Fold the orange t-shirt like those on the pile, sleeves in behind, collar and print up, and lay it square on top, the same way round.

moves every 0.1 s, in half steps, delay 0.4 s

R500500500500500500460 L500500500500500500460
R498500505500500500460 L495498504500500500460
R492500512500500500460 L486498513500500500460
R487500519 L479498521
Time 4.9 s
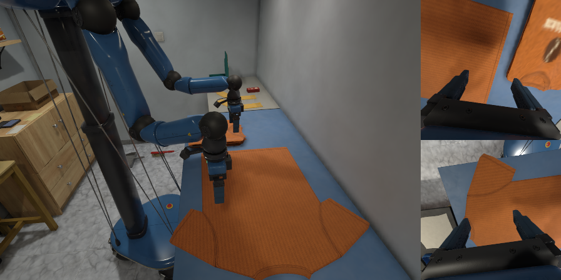C533 R500628378500600500489500599094e437592421 L524641500500600500489500599094e448584526

R485500524 L476496524500500500460
R483502530500500500467 L471496528
R481504535 L467496534
R479504540 L461496540
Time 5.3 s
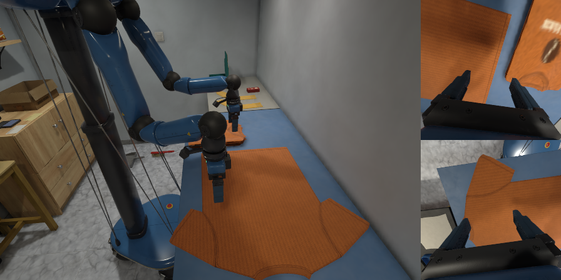C533 R498629380500600500489500599080e435593422 L522641503500600500489500599073e446585528

R475504546 L454494545
R469504553 L449494552
R465504559 L443492559
R463506563 L438492563
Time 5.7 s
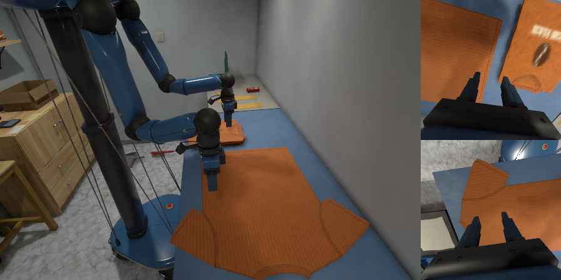C533 R495629386500600500489500599047e431594426 L516640509500600500489500599047e440588531

R462506566 L434492567
R462506567 L432492568
R463508569 L434492567
R462508567 L436492566
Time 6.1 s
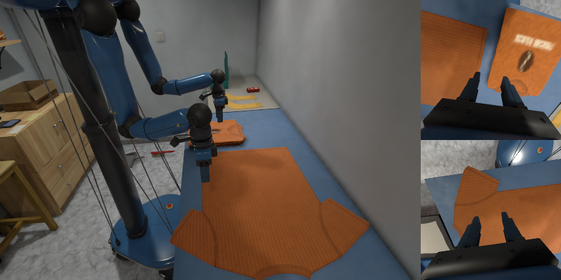C533 R487630400500600500489500599047e419595433 L502638522500600500489500599047e425593537

R463506563 L438494563
R467506559 L443494559
R469506553 L447494552
R473504547 L455494547
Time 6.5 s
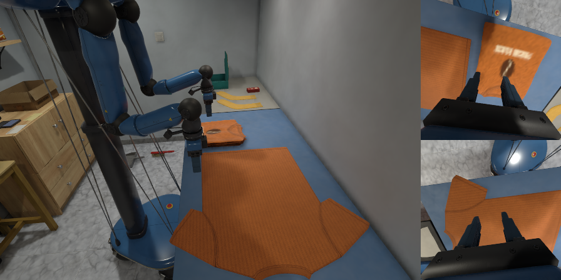C533 R479632415500600499489501599047e405595438 L488636538500600500489501599047e410595541

R477504541 L461496540
R483504534 L467496534
R485502529 L472496530
R487502524 L478496523
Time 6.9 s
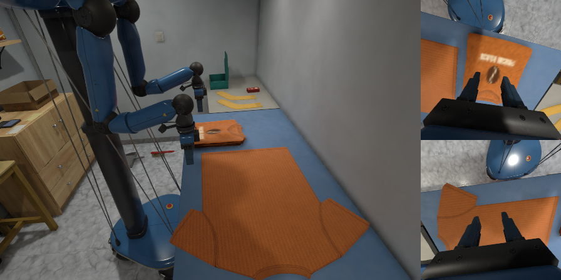C533 R472633427500600499489501599047e395593437 L476635549500600500489501599047e399595540

R489502520 L480498520
R493500514 L486498513
R496500506 L494500505
hold
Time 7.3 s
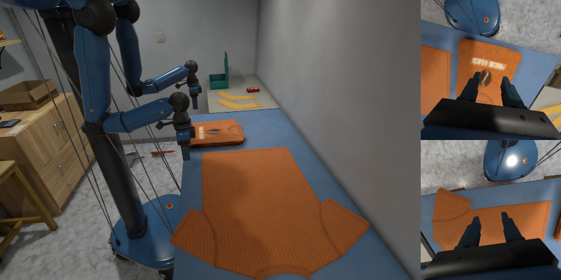C533 R469634434500600500489500599047e391591434 L470634556500600500489500599047e394595538

hold
hold
B500497500
B499490498
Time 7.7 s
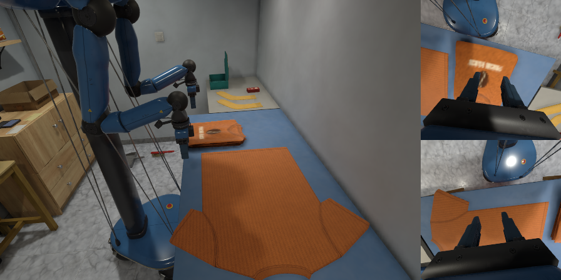C533 R468634436500600500489500599047e389591433 L468634558500600500489500599047e393594538

B499481497
B498471496
R500502491502500499500 B498463494
B497457493
B497453493
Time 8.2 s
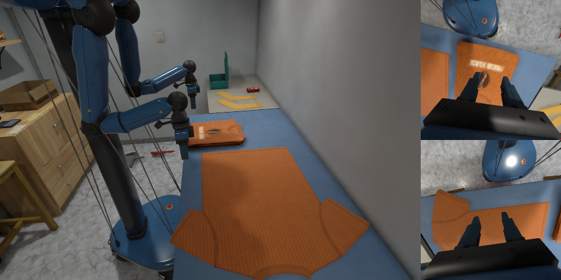C533 R468634434500600499489501599047e389591431 L468634556500600500490500599047e393594536

B496450493
B497450492
B497452492
B497455493
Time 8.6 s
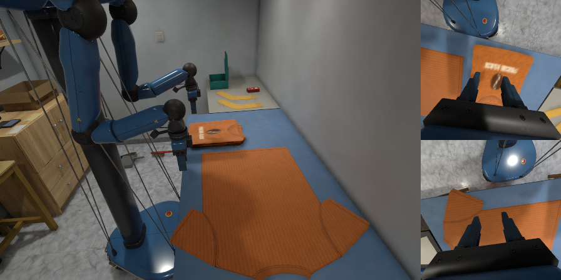C533 R467634411500600500491500600047e389591411 L471634533500600500492500600047e395594515

B497460494
B498467495
L500500504 B499476496
B499485498
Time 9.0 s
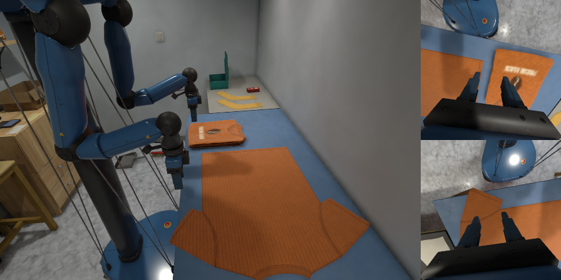C533 R466634391500600500494500600047e388591394 L472634513500600500494500600047e396594499

hold
hold
hold
hold
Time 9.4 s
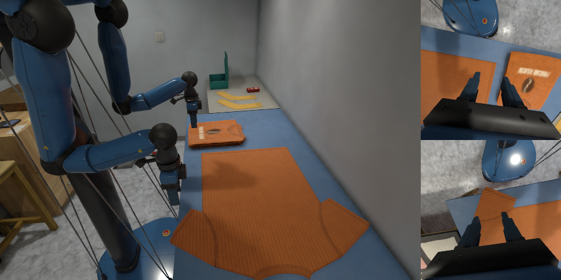C533 R466634376500600501495499600047e387591379 L473634498500600501495499600047e397594484

hold
hold
hold
hold
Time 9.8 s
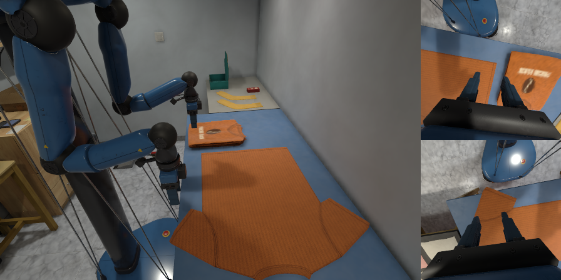C533 R466634377500600500495500600047e387591378 L473634499500600500495500600047e397594483

hold
hold
R500504500 L500504500
R499516498e500516500 L499514498e500516500
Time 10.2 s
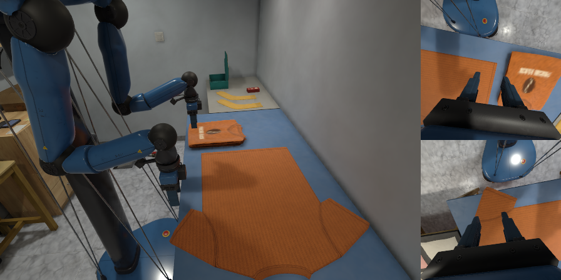C533 R466634376500600500495500600047e387591378 L473634498500600500495500600047e397594482

R499530498e500532500 L499528498e500532500
R500542500e500540500 L500542500e500540500
R501550502e498540501 L501552502e497540499
R500546500e498540501 L501548502e498540501
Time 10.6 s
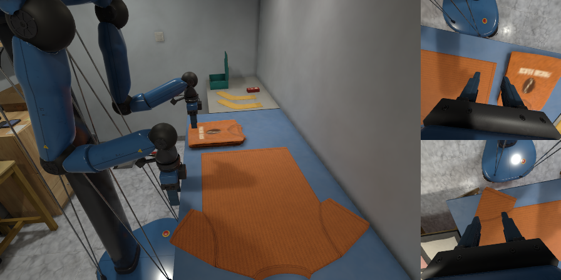C533 R466635377500600500495500600047e387591378 L473635498500600500495500600047e397594482

R500540500e500540500 L500540500e500540500
R500540500e500540500 L499540498e500540500
R500540500e500540500 L499540498e500540500
R500538500e500540500 L500538500e500540500
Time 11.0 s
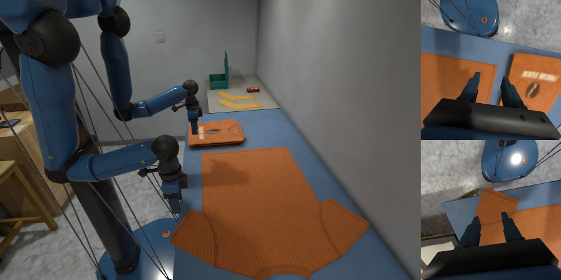C533 R466646376500600500495500600047e387601378 L473646498500600500495500600047e397604482

R500538500e500540500 L500536500e500540500
R500540500e500540500 L500538500e500540500
R500536500e500540500 L500538500e500540500
R500526500e503542501 L500528500e503540501
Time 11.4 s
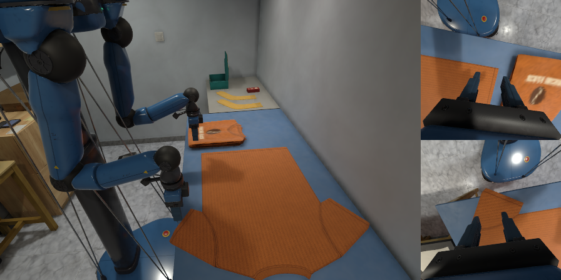C533 R466654376500600500495500600047e387607378 L473654498500600500495500600047e397611482

R500512500e503528501 L500512500e503526501
hold
hold
hold
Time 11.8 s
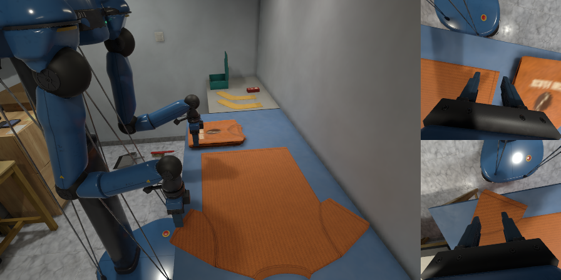C533 R466662376500600500495500600047e387616378 L473662498500600500495500600047e397620482

hold
R500506500 L504504500501498497500
R500512500 L509510500501494493500
R497518499 L513514501502492490500
R497524499 L515518500503490488500
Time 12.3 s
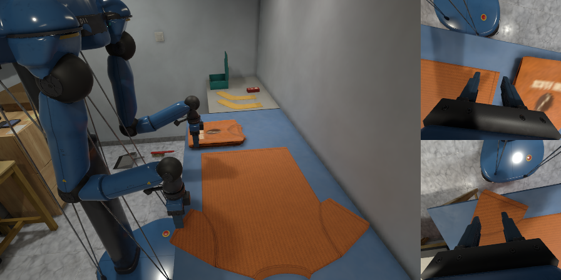C533 R466663376500600500495500600047e387620378 L473663498500600500495500600047e397623482

R497530499 L520524500504486485500
R499534498 L522532501504484480500
R497540499 L522536501504482479500
R497542499 L521538502505480478500
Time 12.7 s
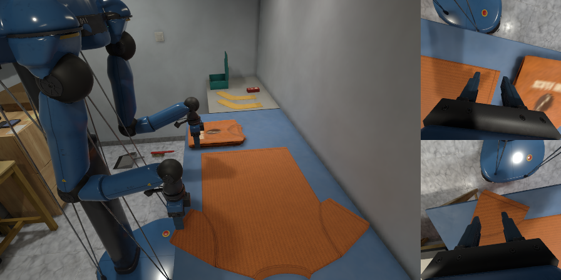C533 R465666376500600500495500600047e386619378 L476665498505600501490499600047e395623482

R497540497 L518538501505480478500
R497536497 L513538501505482478500
R497530499 L508532503504486480500
R500526500 L505526502502488486500
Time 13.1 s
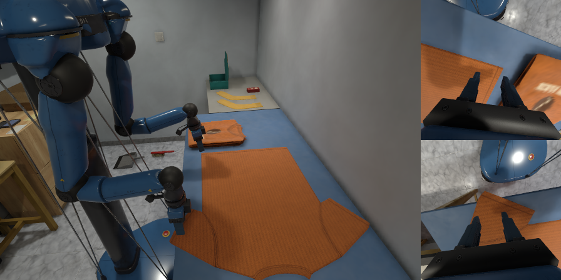C533 R465673376500600500495500600047e385619378 L480671498517598505479498598047e391622482

R500520500 L503522501502492490500
R500514500 L503516501503494492500
hold
hold
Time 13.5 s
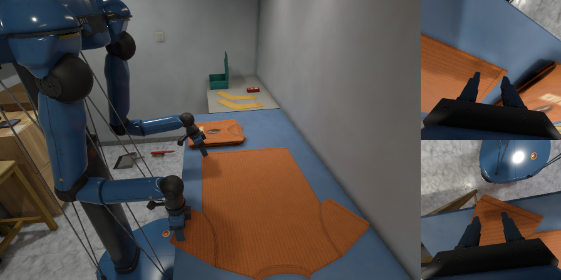C533 R464681376500600500495500600047e385619379 L483680499532594513465499594047e385620482

hold
R500500500 L500500500
R500502500 L500502500
L500504500
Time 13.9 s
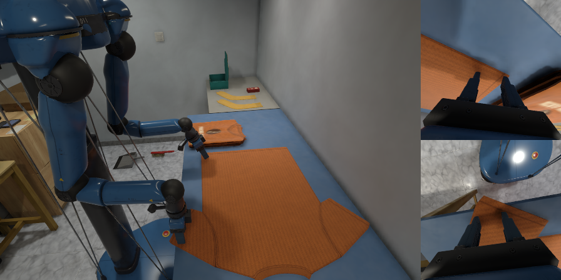C533 R464684376500600500495500600047e385619379 L484683499535592515461500592047e384620483

R500502500
L500502500
hold
R500502500 L500502500
L500502500
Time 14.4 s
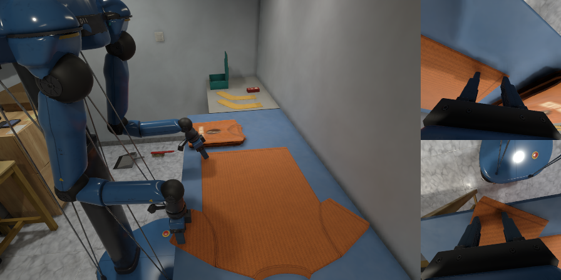C533 R464684376500600500495500600047e385619379 L483683499535592515461500592047e384620483

R500502500 L500502500
L500502500
R500502500 L500502500
L500502500
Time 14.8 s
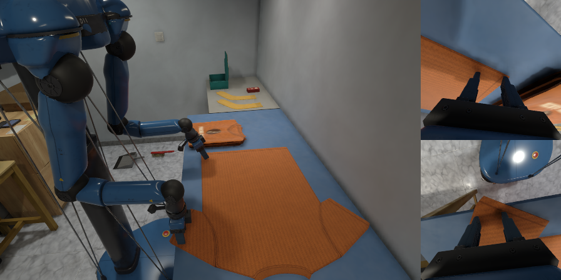C533 R464685376500600500495500600047e385619379 L483684499535592515461500592047e384620483

R500502500 L500502500
L500502500
R500502500 L500502500
hold
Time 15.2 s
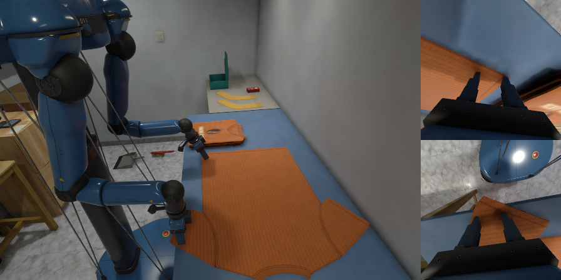C533 R465685376500600500495500600047e385619379 L483684499535592515462500592047e384620483

R500502500
hold
hold
L500502500
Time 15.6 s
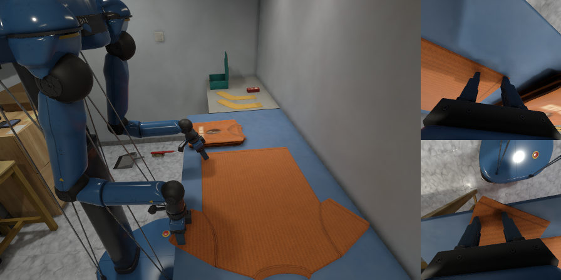C533 R465686376500600500495500600047e385619379 L483685499535592515462500592047e384620483

hold
R500504500 L500502500
L500504500
hold
L500504500500500500500
hold
R500504500
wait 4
L500502500
hold
hold
L500504500
hold
hold
R500506500
hold
R500504500
hold
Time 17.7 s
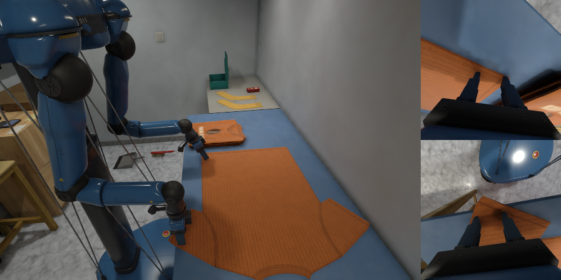C533 R465686376500600500495500600047e385619379 L483685499536592515462500592047e384620483

hold
R500504500500502500490 L500504500500500500490
R500504500500502500490 L500504500500500500490
R500504500500500500490 L500504500501500502490
hold
R500504500499500503503
L500506500500500500503
R500504500500500500495 L500506500500500500495
L501504497
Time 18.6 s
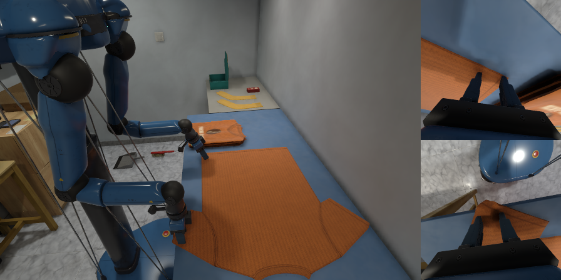C533 R465686376501600500495500600037e385619379 L484685499536592515462500592037e384620483

R499504498500500500490 L502504495501500502490
R499506498500500500490 L502506495
R500504500500500500490 L502506495500500500490
R498504501500500500490 L502506495500500500490
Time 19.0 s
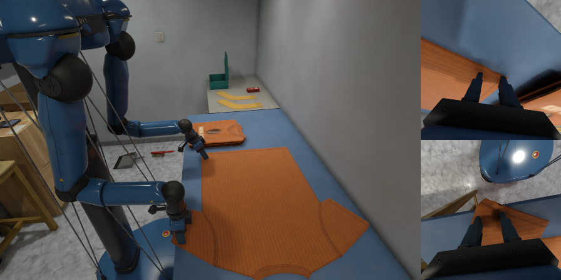C533 R465686376500600500495500600040e385619379 L484685499536592515462500592040e384620483

R500506500500500500490 L502504495500500500490
R500504500499500503490 L502504495501500502490
R500504500499500503490 L502506495501500502490
R500506500500500500492 L503506492
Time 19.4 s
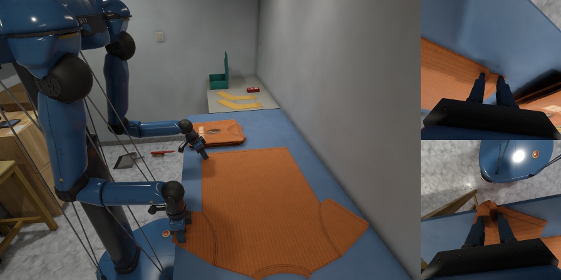C533 R465686376501600500495500600026e385619379 L484685497536592515462500592027e384620483

R499506498500500500495 L502506495500500500491
L502506495500500500492
L502506495500500500492
L504506494501500502493
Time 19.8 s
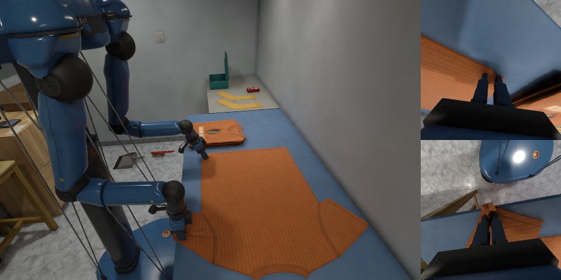C533 R465686376500600500495500600008e385619378 L485685496536592515462500592017e384620484

L502506495
hold
hold
hold
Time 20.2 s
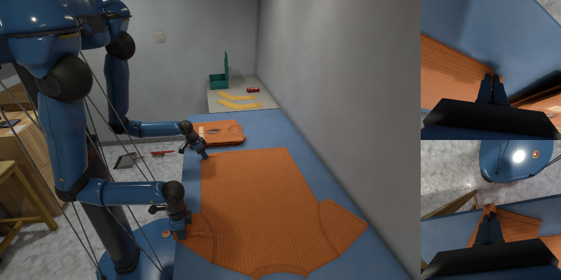C533 R465686376500600500495500600005e385619379 L485685495536592515462500592009e385621485

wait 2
R500494500499500498500 L502502499498500501500
R503484501500500496500 L502496499497502503500
R506476499499500494500 L504492498497504503495
R508472499499500494500 L504488500499504503500
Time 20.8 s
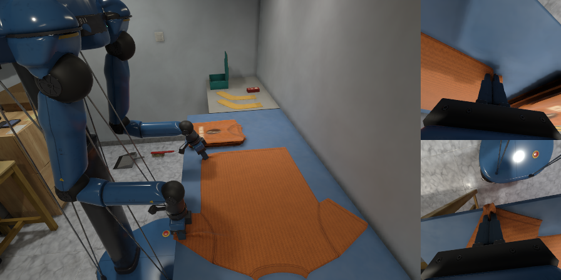C533 R465686376500600500495500600005e385619379 L485685495536592515462500592007e385621485

R509470500501500493500 L503486501499504503500
R512470501501500493500 L503484501499506503500
R515466500500500491500 L506484499499506503500
R518464501500500491500 L509484500499506503500
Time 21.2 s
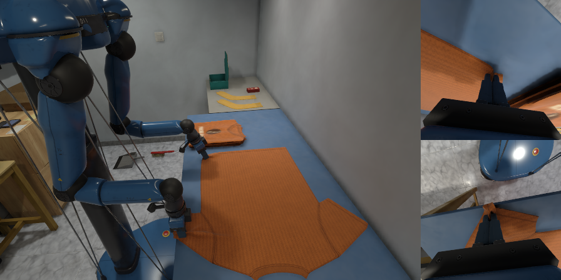C533 R466681376504600500495500600005e383618379 L486683494534593513464500593006e386621484

R521462502500500491500 L509482500498506505500
R527460501500500491500 L509480500498506505500
R531458501500500491500 L512480501498508505500
R536456501500500489500 L513478501498508505500
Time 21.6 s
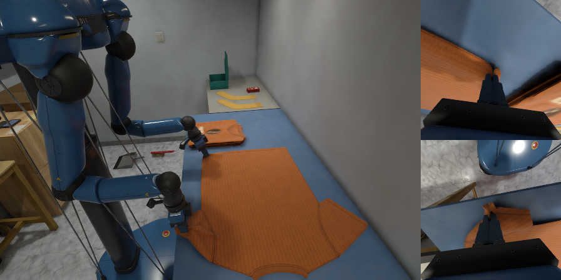C533 R468675376510600500495500600005e383618379 L487680494533594511467500595004e387621484

R542456501500500489500 L517478499499508507500
R547456503502500490500 L520480500499510507500
R554458504502500490500 L521480502499510507500
R561460503500500491500 L522480501499510507500
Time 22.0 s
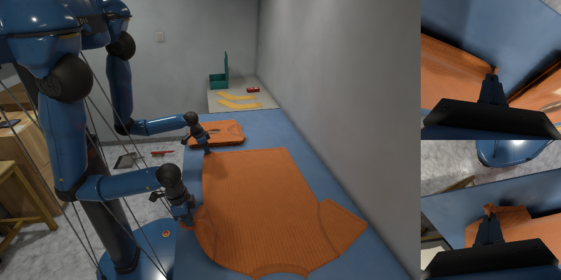C533 R476665376518598500495500600005e386619378 L489675495529595508473501596004e392622484

R567466503499500494500 L526484499499512507500
R571472503500500496500 L527486501499512507500
R574478504 L529488500499512507500
R570484504 L529492500499512507500
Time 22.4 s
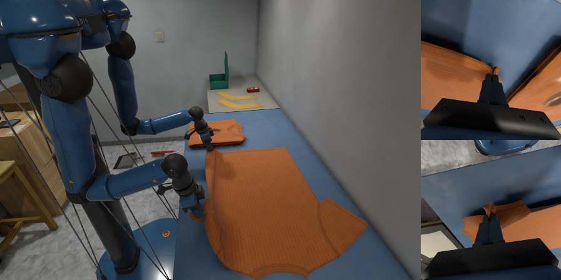C533 R486656377524597501495500600005e393621378 L493671495525597505479500598003e398623484

R543490503 L518494501
R513496501499500498500 L504498500499502503500
hold
hold
